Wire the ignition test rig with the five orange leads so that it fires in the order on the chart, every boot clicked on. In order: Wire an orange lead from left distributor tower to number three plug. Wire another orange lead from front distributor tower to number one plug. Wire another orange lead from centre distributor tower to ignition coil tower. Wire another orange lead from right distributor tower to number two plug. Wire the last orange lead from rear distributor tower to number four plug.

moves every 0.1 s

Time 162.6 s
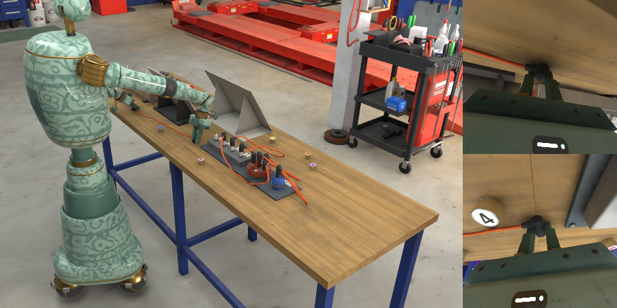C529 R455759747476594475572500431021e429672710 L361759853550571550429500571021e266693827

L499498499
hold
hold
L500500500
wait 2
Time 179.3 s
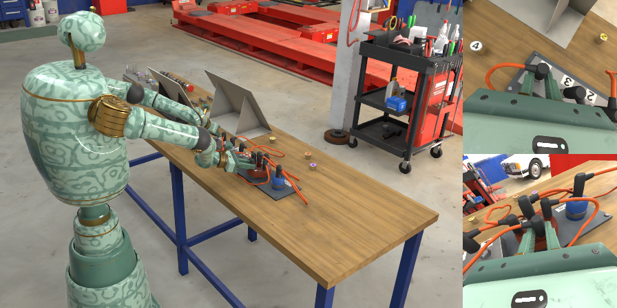C529 R526742662593529522523501403021e472678596 L483742733538569561584501446021e394677704

hold
R499500499500500500513 L500498499500499500513
R499499499 L499499499
R498499499 L499498498
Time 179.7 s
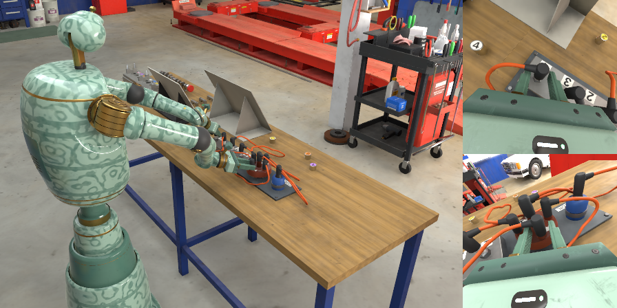C529 R526742662593529522523501403034e472678596 L483742732538569561585501447034e394677704

R497498499 L498498498
R491497498 L496494495
R485494496 L494490490
R480489495 L492484487
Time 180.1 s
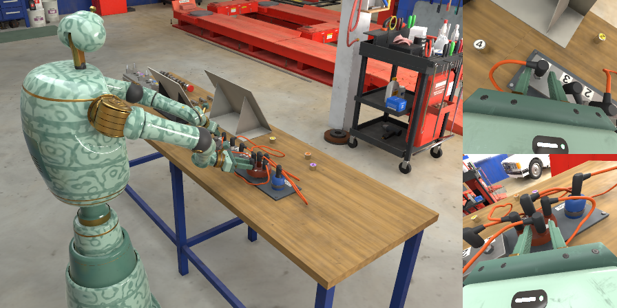C529 R522741661593529522523501403034e473678594 L481740730538569561585501447034e393676706

R478483493500500500500 L491479486
R478475490499498501500 L489473486500501500500e490489518
R479469485498495503500e518479475 L485468488500503500500
R483467477496491505500e522469465 L477468493500505500500
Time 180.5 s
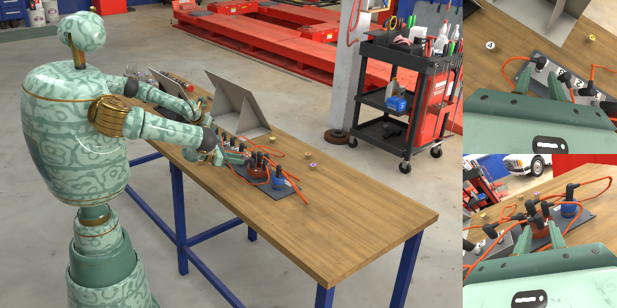C529 R512731657591532525527500404034e479672586 L476728724540569560583500445034e387672715

R486468470495487508500 L470469498500508500500
R487472464494485509500 L462473502500511499500
R487477461494483510500 L458477504501513499500
R485485458494481510500e502470430 L455483505501513499500
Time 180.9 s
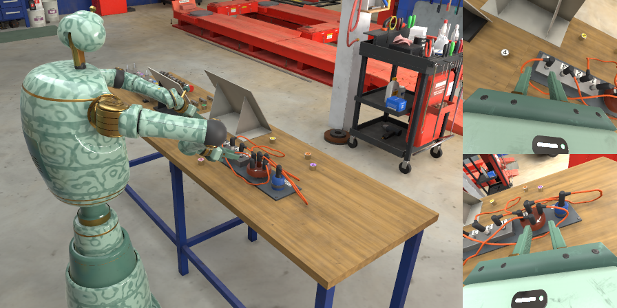C529 R507720644581544539545497411034e487655563 L462717724548568555575499434034e369667729

R483491457494480510500e491483420 L454487505501513499500
R484497460495480510500e481492424 L453493505502514499500
R487501466496483508500e479492438 L453498505502514498500
R491503478498488505500e483497462 L453504505502514498500
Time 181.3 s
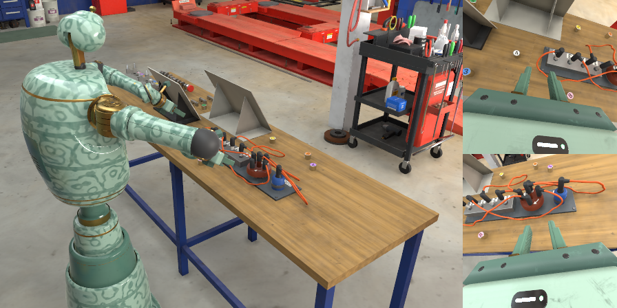C529 R500717626559559555568499427034e481650532 L442712726560566545560500420034e343662737

R495502490499494502500 L454510506502514498500
R498501497500498501500 L461512505502512498500
R500500499 L469512503502509498500
L481508502501506499500
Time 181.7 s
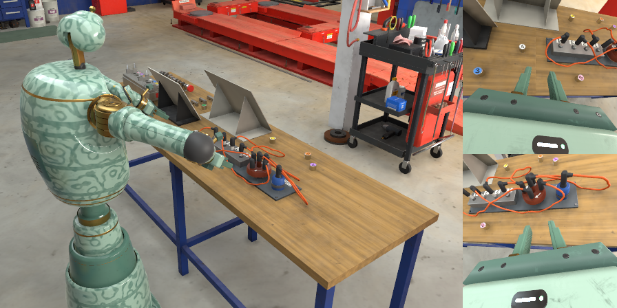C529 R498718622553561559574500433034e478650527 L422717728571562534543500410034e320658736

L491504501
hold
L499501500
hold
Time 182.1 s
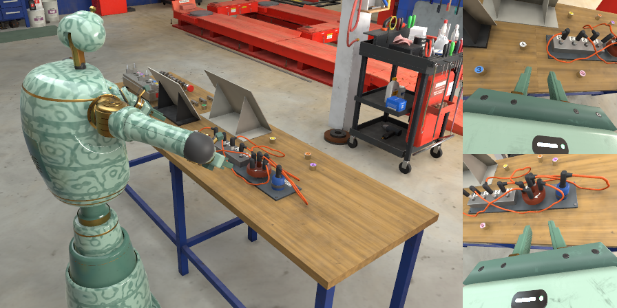C529 R498718622553561559574500433034e478650527 L420718728572562532541500409034e317658735

hold
L500499500
hold
hold
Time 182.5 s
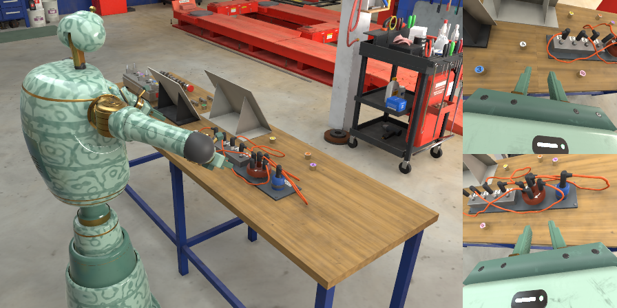C529 R498718622553561559574500433034e478650527 L420718728572562533541500409034e317658735

hold
hold
hold
hold
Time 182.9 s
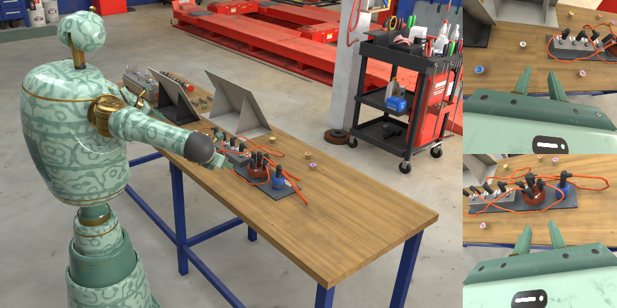C529 R498718622553561559574500433034e478650527 L420718728572562533541500409034e317658735

done
